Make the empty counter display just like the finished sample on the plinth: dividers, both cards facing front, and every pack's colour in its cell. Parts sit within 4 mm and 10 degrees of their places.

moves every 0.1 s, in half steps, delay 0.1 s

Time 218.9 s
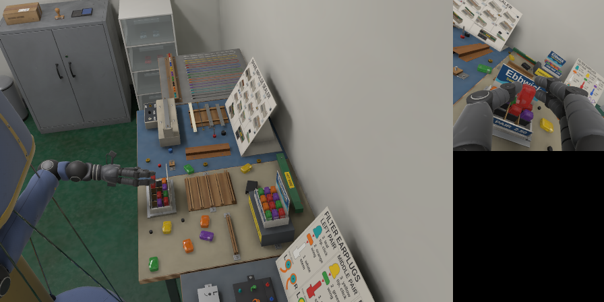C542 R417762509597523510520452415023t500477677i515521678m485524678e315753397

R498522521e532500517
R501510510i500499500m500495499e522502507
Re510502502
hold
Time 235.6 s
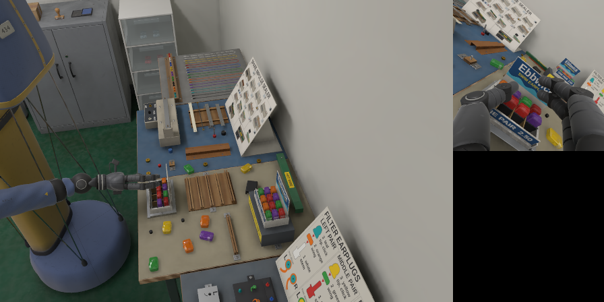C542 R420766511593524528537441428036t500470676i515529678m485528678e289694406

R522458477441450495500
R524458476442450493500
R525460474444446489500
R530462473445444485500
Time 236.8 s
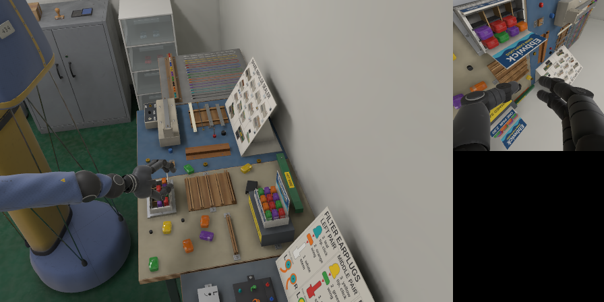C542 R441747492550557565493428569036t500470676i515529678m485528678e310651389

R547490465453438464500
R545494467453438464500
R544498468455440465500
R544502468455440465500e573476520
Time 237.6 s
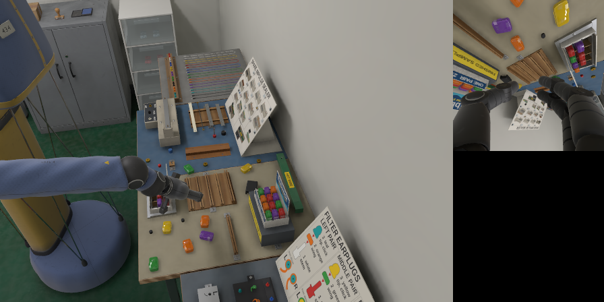C542 R460749476528579555409502542036t500470676i515529678m485528678e337643396

R534520475459434475500
R532524479459432478500
R529526481460432483500e583472546
R528526483461430484500e583470549
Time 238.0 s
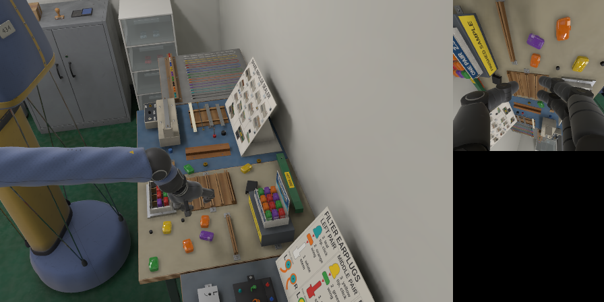C542 R467754470519589542404526489036t500470676i515529678m485528678e353638403

R525528483464430487500
R523532484465428491500
R520534487465428494500
R517534489468428497500
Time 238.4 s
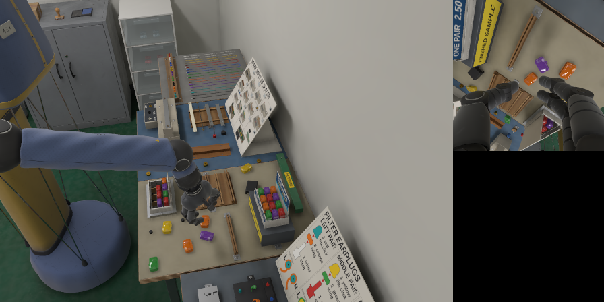C542 R472761465512595528424526441036t500470676i515529678m485528678e369632414

R516536491470428500500
R515540492473428503500
R513542494477438505500
R510540493481452503500
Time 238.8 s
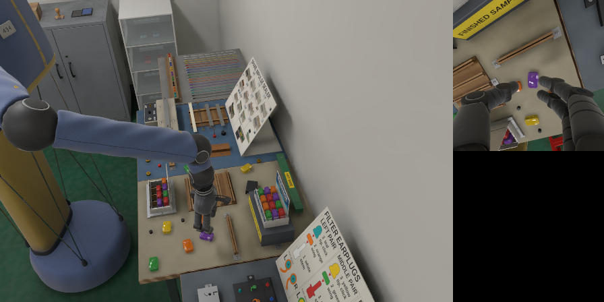C542 R477771462502600508475508404036t500470676i515529678m485528678e384629428

R506534495487466504500
R503522497493482501500
R501510501497492500500
R499500501497498500500
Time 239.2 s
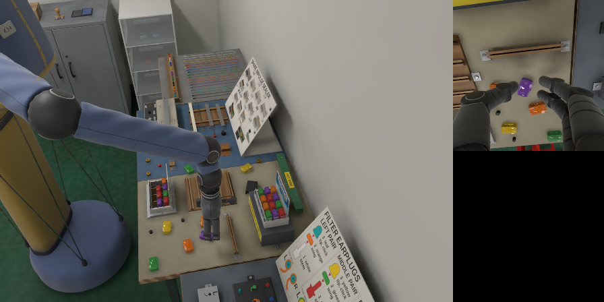C542 R479778460498600499501499400036t500470676i515529678m485528678e392631437

hold
R498496504
hold
hold
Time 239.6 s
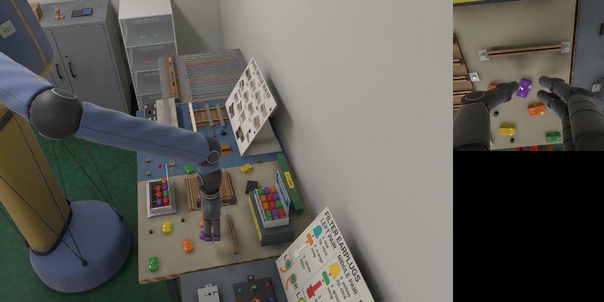C542 R479779460498600497502497400036t500470676i515529678m485528678e393631438

R497510503
R496524504500502500500
R496532504
R497534506501500499500
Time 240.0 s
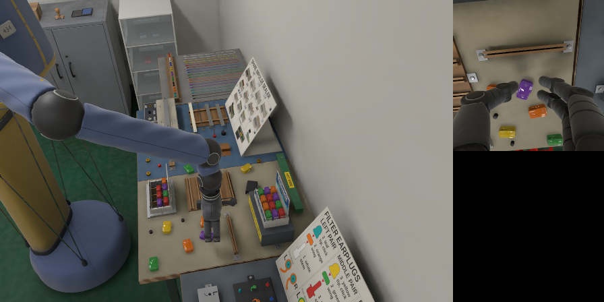C542 R478782460498600497502497400036t500470676i515529678m485528678e393633439

R496530504
R499516501
R499504501
hold
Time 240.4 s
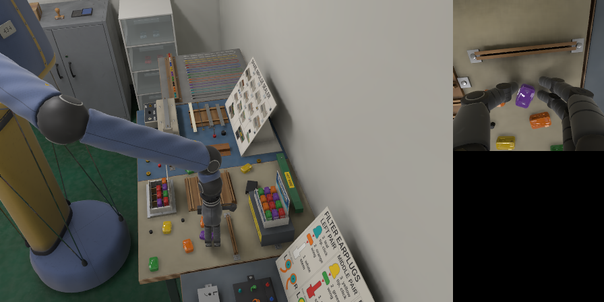C542 R479789460498600498502498400036t500470676i515529678m485528678e393638441

hold
hold
Rt500503500i500496500m500496500
Rt500504500m500495500
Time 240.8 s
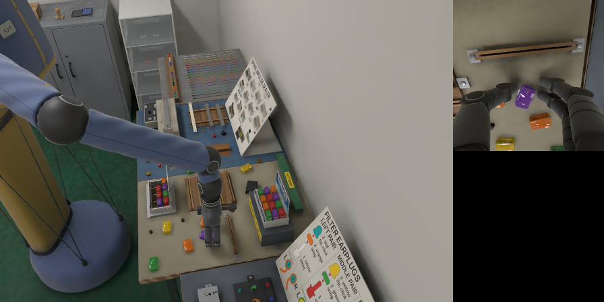C542 R478789460498600498502498400036t500470676i515529678m485528678e393638441

Rt500504500i500496500m500495500
Rt500504500i500496500m500496500
Rt500499500i500501500m500499500
Rt500505499i500496499m500496499
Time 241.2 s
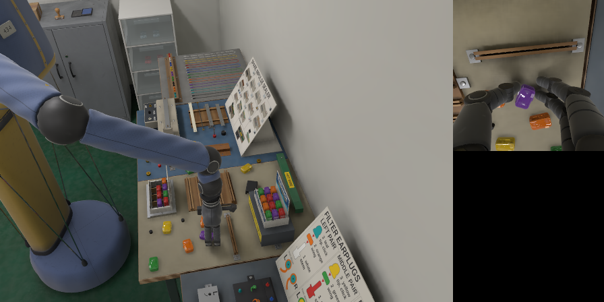C542 R478790460498600498502498400027t500474676i515524678m485523678e393638441

Rt500512496i500491497m500490497
Rt500518493i500486496m500486495
Rt500514494i500490497
R497494503500502500500t500512496m500485495
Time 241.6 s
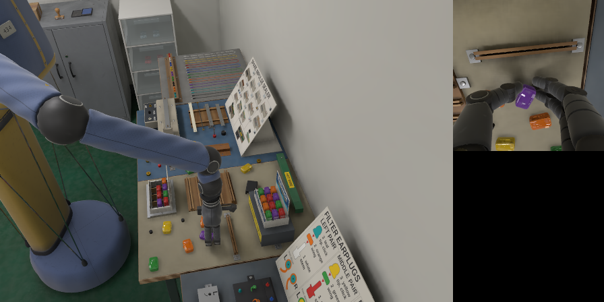C542 R478789460498600498502498400017t500479675i515514675m485524678e393638441

R497490503500504500500t500509498i500500501m500487496
R496478504504510496500t500507498i500502501
R494466505508520490500t500506499i500503502m500488497
R490454507511536485500t500504499i500504501m500490497e452488438
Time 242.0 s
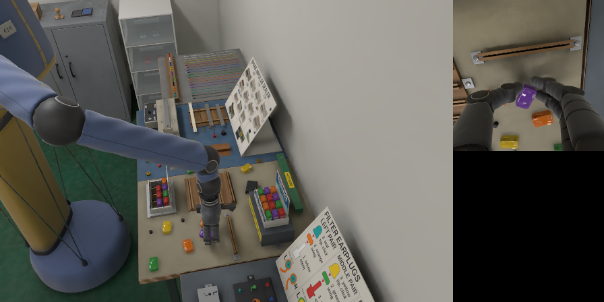C542 R478787461500600500495500400017t500479675i515513675m485524678e392637438

R487446512516550480500t500502499i500504501m500491497e429490419
R484442515522558477500t500502499i500504501m500493498e413498411
R481440518527564476500t500501499i500504501
R478444520531568477500t500503499i500502501m500493498
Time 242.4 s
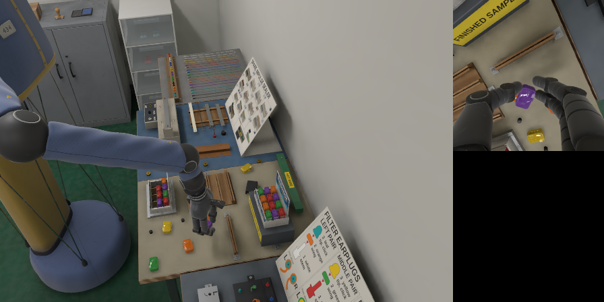C542 R476775463518598510459516410021t500477676i515517676m485523678e377634421

R473448524535570479500t500505499m500492498
R470450527538568482500t500507498i500498499m500491497
R469454528540568485500
R466460528543568488500e411520454
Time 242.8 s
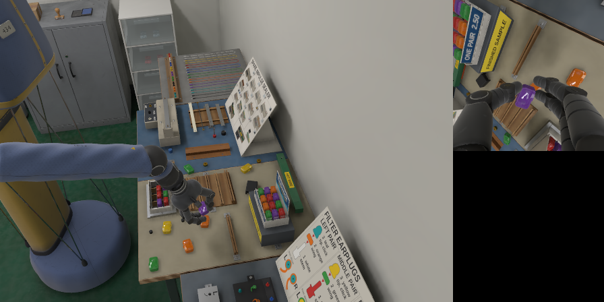C542 R471764468539590519425543450021t500477676i515518676m485523678e355637404

R463464531547568489500e418518461
R460468534550568492500m500491498
R459470532551566494500t500505499
R459474532554564494500
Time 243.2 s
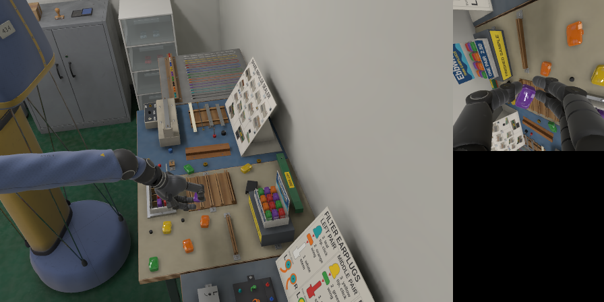C542 R463756475556580523417555511020t500477676i515517676m485523678e337641396

R457480533557564494500
R456484535558562496500i500501501m500493498
R456486535560560497500t500504499i500502501m500494498e450522489
R457488536564558499500t500503499e458520492
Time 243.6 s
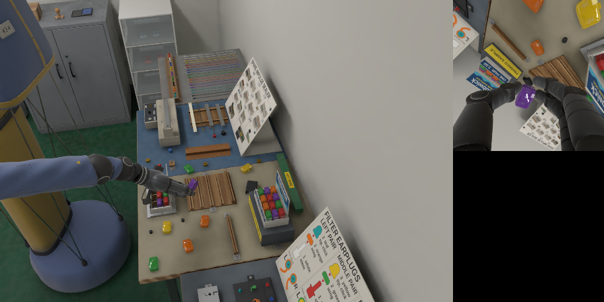C542 R456751480568569524434543562021t500476676i515517676m485522678e323646392

R459492535567556499500m500495498
R459494535567554499500t500502499i500502500
R457496533568554500500i500502501
R457500533571552500500t500503499i500501500
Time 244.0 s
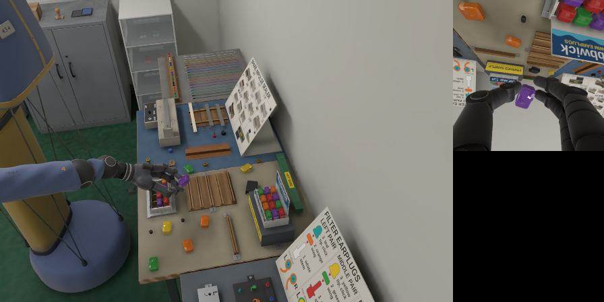C542 R446749488579556523474496597022t500476676i515519677m485523678e314651391

R460502534572550499500t500505499i500499500m500493498
R460502534574546500500t500506498i500498499e483542511
R462504535576544501500m500492498e485546513
R463504534576544501500e485552516
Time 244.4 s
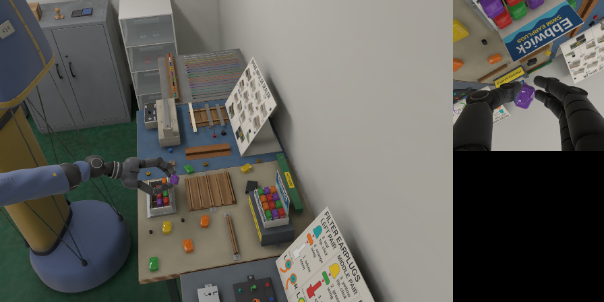C542 R438748494586546521510444582022t500476676i515519677m485522678e309660392

R462508532578542499500i500499500e482558519
R465508532578538499500e483560523
R465510532579536501500e485560525
R467510533582536501500e483562526
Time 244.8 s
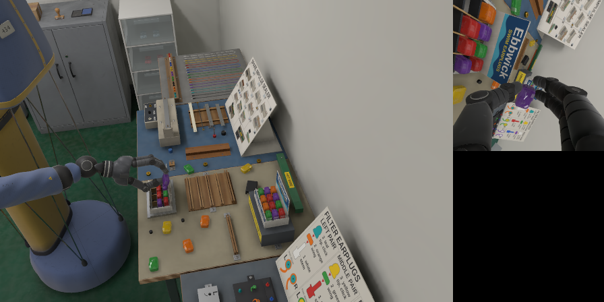C542 R431750501592536518529409531021t500477676i515518676m485523678e306671396

R467512533582534501500t500504499m500493498e483562529
R469512531584530499500i500501500e482560530
R469514531584528499500m500494498e480560532
R469518534581526499500t500504499e481562536
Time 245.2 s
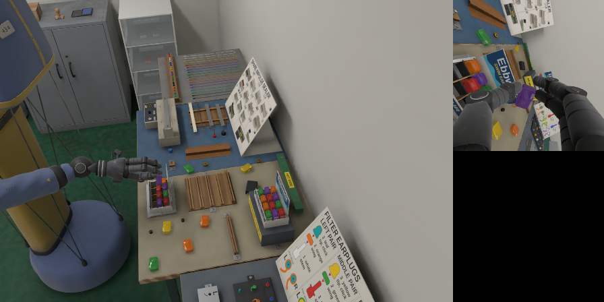C542 R424752507595527515530412463021t500476676i515518676m485523678e302684402

R467520538575524499500m500493498e481562539
R467530547562518500500e484566545
R468542554548514499500e486570550
R476546554528508498500e492564551
